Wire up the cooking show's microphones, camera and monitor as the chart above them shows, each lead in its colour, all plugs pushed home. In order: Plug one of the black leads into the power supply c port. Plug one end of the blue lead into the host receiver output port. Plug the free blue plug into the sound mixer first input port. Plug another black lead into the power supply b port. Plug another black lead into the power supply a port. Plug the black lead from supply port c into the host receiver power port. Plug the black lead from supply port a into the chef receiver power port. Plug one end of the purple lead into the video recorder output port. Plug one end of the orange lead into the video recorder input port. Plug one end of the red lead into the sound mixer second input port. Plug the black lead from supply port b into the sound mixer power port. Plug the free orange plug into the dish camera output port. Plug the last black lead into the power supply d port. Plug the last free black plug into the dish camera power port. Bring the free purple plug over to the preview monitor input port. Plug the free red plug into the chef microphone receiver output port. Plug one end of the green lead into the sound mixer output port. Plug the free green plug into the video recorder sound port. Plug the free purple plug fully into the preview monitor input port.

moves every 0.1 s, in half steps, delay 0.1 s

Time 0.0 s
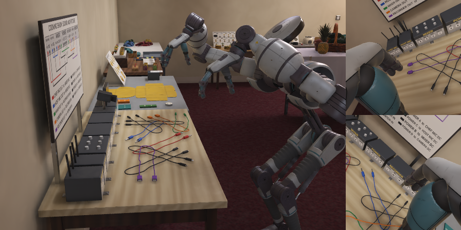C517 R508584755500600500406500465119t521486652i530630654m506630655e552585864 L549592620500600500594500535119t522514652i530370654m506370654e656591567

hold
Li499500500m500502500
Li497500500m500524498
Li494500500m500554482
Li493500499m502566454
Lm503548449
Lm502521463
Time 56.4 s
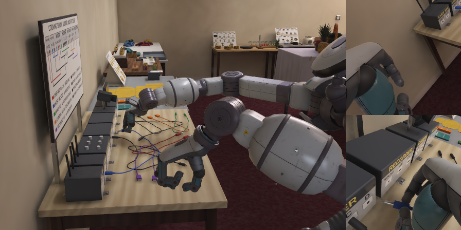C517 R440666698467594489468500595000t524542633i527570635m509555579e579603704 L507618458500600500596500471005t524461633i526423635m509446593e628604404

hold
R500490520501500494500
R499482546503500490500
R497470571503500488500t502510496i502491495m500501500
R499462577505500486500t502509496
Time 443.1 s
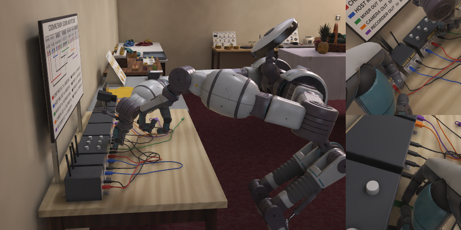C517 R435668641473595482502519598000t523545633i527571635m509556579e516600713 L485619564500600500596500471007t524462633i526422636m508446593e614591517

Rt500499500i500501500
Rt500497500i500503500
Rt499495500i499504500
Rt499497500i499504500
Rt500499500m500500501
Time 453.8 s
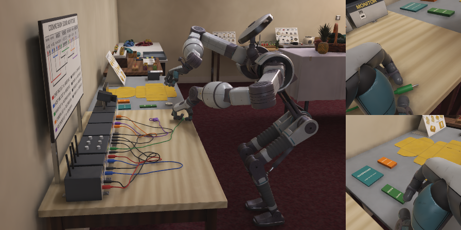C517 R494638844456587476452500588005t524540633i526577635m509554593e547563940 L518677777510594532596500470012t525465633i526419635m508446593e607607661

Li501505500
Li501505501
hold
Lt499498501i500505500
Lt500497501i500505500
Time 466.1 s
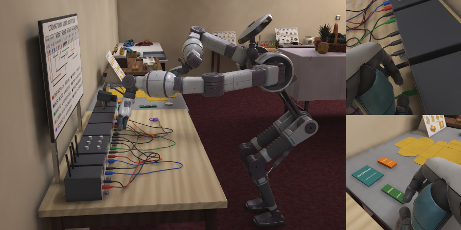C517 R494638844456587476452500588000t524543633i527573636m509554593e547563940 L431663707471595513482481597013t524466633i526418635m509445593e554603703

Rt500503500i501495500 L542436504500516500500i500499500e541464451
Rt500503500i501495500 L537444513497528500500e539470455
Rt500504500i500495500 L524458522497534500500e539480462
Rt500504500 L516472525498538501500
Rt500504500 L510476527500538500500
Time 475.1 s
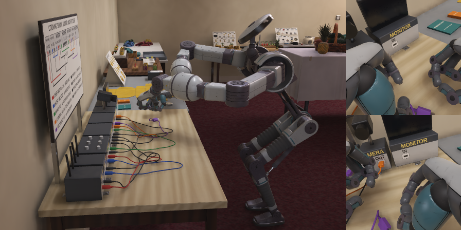C517 R474664784476573435406500535000t524548631i529567635m509556577e529587916 L466657766512594532594500466016t524467633i526416635m509445593e581609676

R531486485498536501500t501507497i501493496m500499506 L489498498500532500500
R534490485498536501500t502515492i502485491 L490502497502534499500
R531490485498538501500t503519490i502483489m499500500 L489500495500534500500
R531490485500536503500t503514493i503487492m500500496 L489502495499534498500e467506529
R531488485500534503500t503510495i503491495 L489500498499532498500e464500531
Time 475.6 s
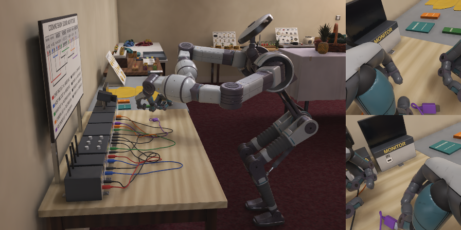C517 R481661781456571445422501563000t523550630i528564633m509555582e525589903 L464657765520594527580500440016t524467633i526416635m509445593e574613681

R529490486500532503500t502505497i502495497m500500497 L490500500500532500500
R522494489498526501500t501501500i502499500m500501497 L492502499500530500500
R516496491500518500500t501496501i501504502m500501497 L492502496499528498500
R506498495501510502500t500496502m500501500 L492500499499522498500
Rt500497501m500500504 L496498501500516500500
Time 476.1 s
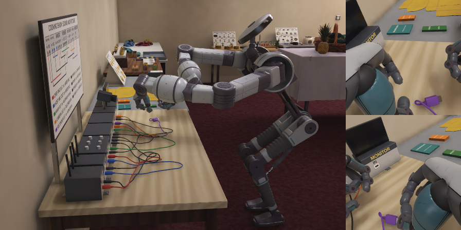C517 R486659779444570455437500578000t524548631i530566634m509556576e523591889 L462657764527594521561500420016t524467633i526416635m509445593e566614689

Rt501506497i501494496m500499506
Rt502515492i502486491
Rt503518490i503483489m500500501
Rt503514493i503487493m500501497
Rt502507496i503493496m500500498
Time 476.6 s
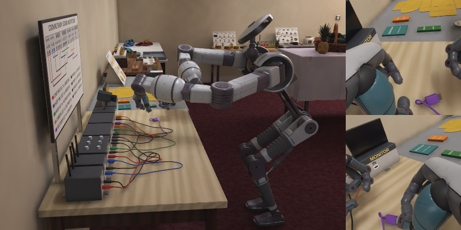C517 R486659779443569456438500578000t523550630i528564633m509555582e523591887 L462657764528594519557500418016t524467633i526416635m509445593e563615692

Rt514515496i501503502m500497504
Rt536527494i498547518m498502539
Rt548541484i506589508m496548572
Rt541549473i508601478m497618552
Rt518548466m499624510
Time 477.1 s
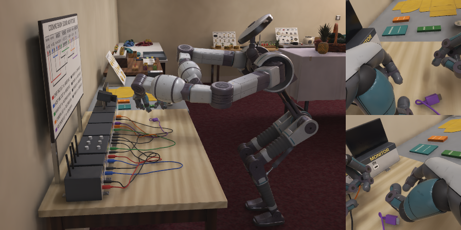C517 R486659779443569456438500578003t566581623i532633650m507575642e523591887 L462657764528594519557500418016t524467633i526416635m509445593e563615692

Rt500537473
Rt495521484i500503497
Rt500503499i496491510m500501499
Rt499485511i489454532m499454521
Rt489465517i488416535m500395505
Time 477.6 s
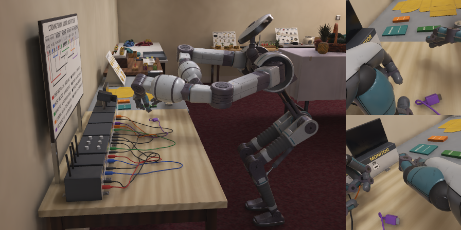C517 R486659779443569456438500578031t576623594i535670628m506679636e523591888 L462657764528594519557500418016t524467633i526416635m509445593e563615692

Rt472451511i493404520m502386462
Rt460446497i499429502m503426439
Rt471464492i501465495m502476455
Rt483481493i501486496
Rt492497495i501494498m501499496
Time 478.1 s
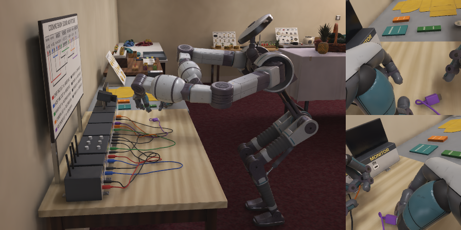C517 R486659779443569456438499578000t535557604i525565655m508555595e523591887 L462657764528594519557500418016t524467633i526416635m509445593e563615692

R499502498t497498499i501495498
R492512489499500498500t498499499i500497499
R485524479i500497499
R480532472
R479534471
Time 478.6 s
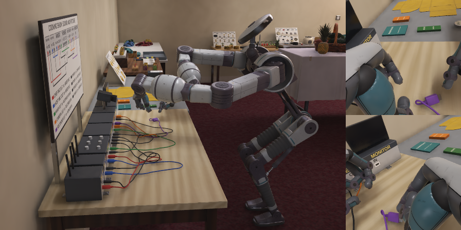C517 R484662776444570455438500579000t530555600i526558653m509554593e522593886 L462657764528594519557500418016t524467633i526416635m509445593e563615692

R483530480
R490522493e499508488
R494518502
R496514505
R495514506
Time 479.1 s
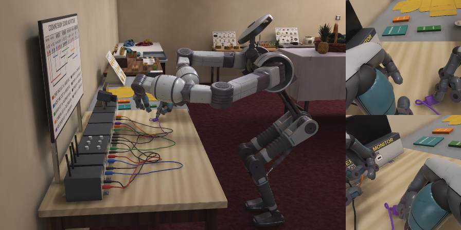C517 R480668773444570455438500578000t530555600i526557652m509554593e522596881 L462657764528594519557500418016t524467633i526416635m509445593e563615692

R496514505
hold
R500504503
hold
hold
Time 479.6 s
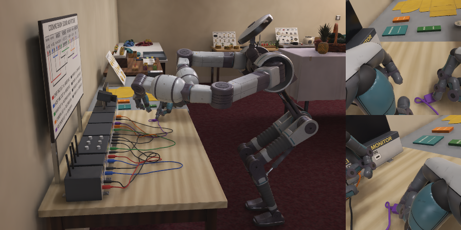C517 R480670774444569455438500579000t530555600i526556652m509554593e522598882 L462657764528594519557500418016t524467633i526416635m509445593e563615692

Ri500501501 L522520514t500502500i500498500
L546540526i500497500e528514474
Ri500502501 L555548532499502498500e530512473
Ri499504501 L550540528
Ri499504501 L538536522
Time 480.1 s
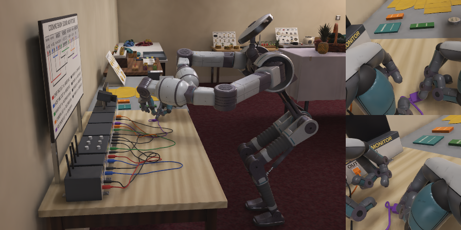C517 R480670774444569455438500578000t530555600i527557653m509554593e522597882 L471664769529594518556499417019t524469633i526414635m509445593e568617688

Ri499503501 L526532516
L517528510
Ri499503501 L513528508
L506524505
L501522502
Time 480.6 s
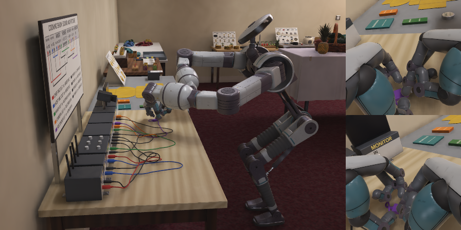C517 R480670774444569455438500578000t530555600i526557653m509554593e522597882 L476672773529594519556499417019t524469633i526414635m509445593e571621685

Ri499503501 L496518498
L492512496
Ri499503501 L489506495
Ri499502501 L488502494
Ri500501500 L486502495
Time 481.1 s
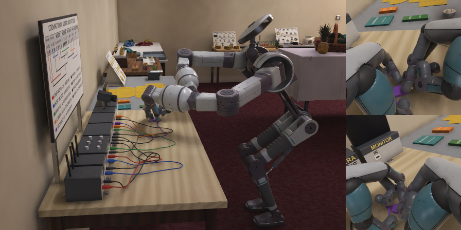C517 R480670774444569455438500578000t530555600i526557653m509554593e522597882 L475675772529594519556499417019t524469633i526414635m509445593e571623686

Ri500499500 L488502497
L492506499t500501500
L494508499
Ri500502500 L497510500t499501501
Ri500502500 L498510501
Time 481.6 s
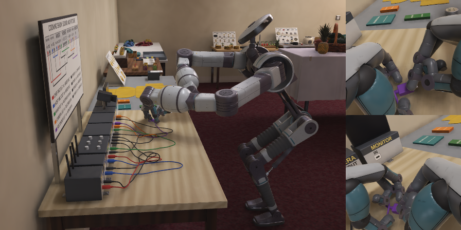C517 R480670774444569455438500578000t530554600i526557653m509554593e522597882 L473676771529594519556499417020t525470633i526414635m509445593e570623687

hold
R499504498t500501500i499502500 Lt499500501
Ri499502500 Li499500501
Ri499503500
Lt499498500i499501500
Ri499503500 Lt500495500i501504500
Ri499504501 L500510500i501505500
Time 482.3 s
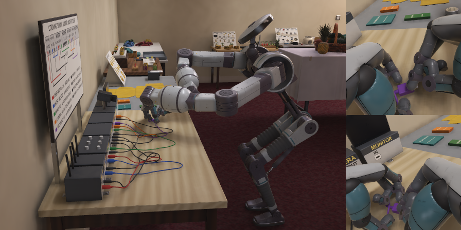C517 R480670774444569455438500578000t530554600i526559653m509554593e522597882 L473676771529594519556499417019t524470633i525415635m509445593e569623688

Le502496499
Li500504500
Li500504500
Ri499504501 Lt499497500i500501500
Lt499496500i500499500
hold
